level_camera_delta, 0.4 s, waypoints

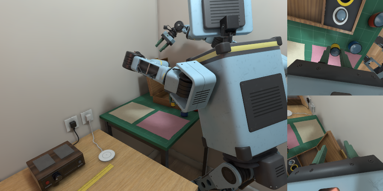R 110 132 1306, -74 67 5, -40 -50 76, 56. L 179 478 1039, 1 100 0, 75 0 -66, 30. Base. Camera 1411, -2 37 93, 100 6 0

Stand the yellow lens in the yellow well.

R500499500500500500500 L538467548500500500491
